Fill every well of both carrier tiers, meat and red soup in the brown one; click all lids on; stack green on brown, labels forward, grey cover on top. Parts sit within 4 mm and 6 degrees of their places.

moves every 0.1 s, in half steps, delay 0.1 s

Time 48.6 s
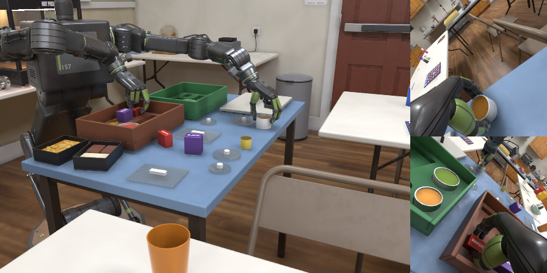C520 R439589580500600500590500456030t515525624i524570625m506571625r490543556l478542551e391522521 L552595561500600500410500545046t515485624i524424625m506424625r490460565l479461558e496543641

R496490502t501497500e498510496 L490462499t502479496i499511498m500511497r500500497l501499497
R496478502e498518496 L472440495498504500500m500511498r500500497
R496466502e495520489 L445426490500508500500r500500497l500500498
R492456495e491506489 L417426485500510500500r500500497l500500498
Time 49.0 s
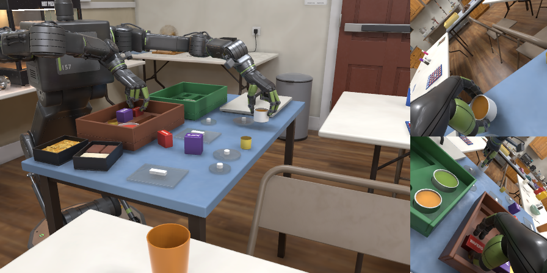C520 R439586580500600500590500456032t516524624i524570625m506571625r490543556l478542551e390524520 L548587560500600499411500546045t515484624i524424625m506424625r490460561l479460555e496541642

R488452485t499499500r500498502l500499502e483488486 L395438481500514500500
R479450466r500499504l501498503 L386452478500516500500r500499497l500499498
R464456442t499500500r501497505l501498506 L382462476502516500500
R453462425500500498500r500499506 L380468476502518502500
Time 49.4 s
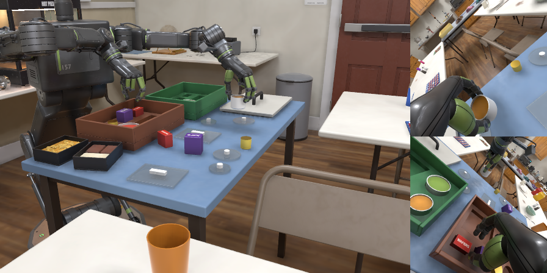C520 R436576575500600500590500457033t516522624i524570625m506571625r490541559l478540553e385522516 L526575556501600499417501555045t515484624i524424625m506424625r490460558l479460553e496536646

R448472416i500501500r500500504 L376474475500518502500r500499499l500499499
R447478414r500500504l500500502e396506441 L376480475500518502500
R447482414r500500502l500500502e389522446 L376484475502518500500
R447486414500500500500r500500502 L376488475502516500500i499511499r499499499
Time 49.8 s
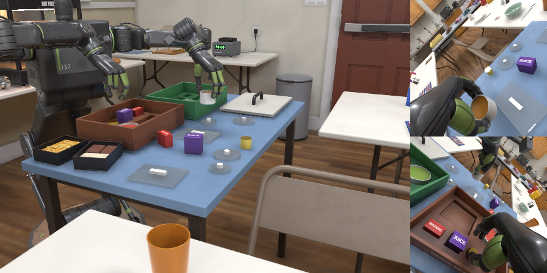C520 R425570556501600499590499457033t515522624i524571625m506571625r490540564l478539558e365520503 L500570551501600499425501566045t515484624i524424625m506424625r490459557l478459551e496534643

R445490414500500498500 L376492477500516502500
R445490412r500500501 L376494477500518502500
R445492412 L378496477502518500500
R445494412 L378498475502518500500e484486426
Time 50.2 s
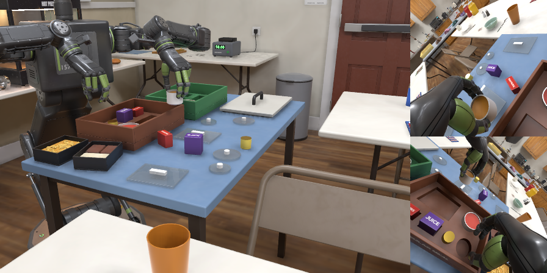C520 R413568537503600499590497457033t515522624i524571625m506571625r490540566l478539559e337525496 L473568546500600499434501575045t515484624i524424626m506424625r490458556l478459551e495533632

R447496412500498498500 L378502475500518500500
R447498414 L378506477500516500500
R447500412498500498500 L380510478500516500500
R447504412 L382516478500518502500
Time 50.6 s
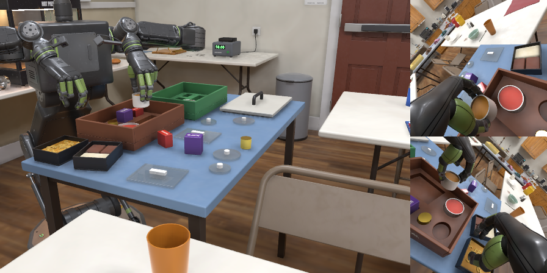C520 R401568517504600499590496457033t515522624i524571625m506571625r490540566l478539559e310529499 L446569540501600500444501583045t515484624i524424626m506424625r490458556l478459551e490531614

R447506414 L384524478500518502500
R450506420498500498500 L395534481500516500500
R455510427e446502533 L415542485500512500500
R466512444 L445546492500508502500
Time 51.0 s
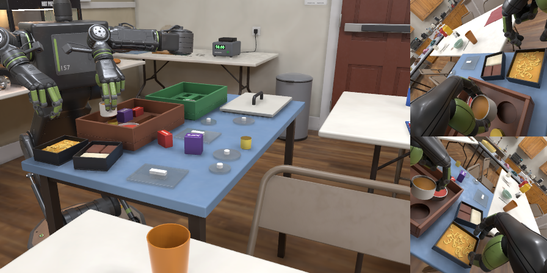C520 R390570499505600499590495457033t515522624i524571625m506571625r490540566l478539559e292532506 L422576535501600500454500589045t515484624i524424626m506424625r490458556l478459551e480533596

R480514464 L476546498
R490514483 L498534502
hold
L500500504
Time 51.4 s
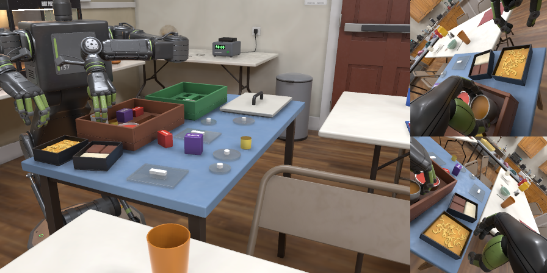C520 R386573491505600498590495457033t515522624i524571625m506571625r490540566l478539559e287533510 L417585534500600500457500590045t515484624i524424626m506424625r490458556l478459551e476538591

hold
L500498502
hold
hold
R504496504 L504498504
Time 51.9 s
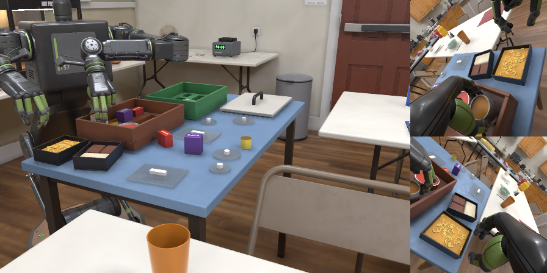C520 R386573491505600498590495457033t515522624i524571625m506571625r490540566l478539559e286533510 L417585534500600500457500590045t515484624i524424626m506424625r490458556l478459551e476538591

R503496506 L506500505
hold
L502498504
hold
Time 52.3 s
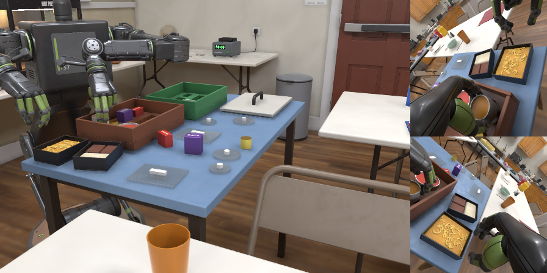C520 R386573492505600498590495457033t515522624i524571625m506571625r490540566l478539559e287533510 L418585535500600500457500590045t515484624i524424626m506424625r490458556l478459551e476538592

hold
L498500502498500500500
L498502502
L500510502e498516500
L500518502
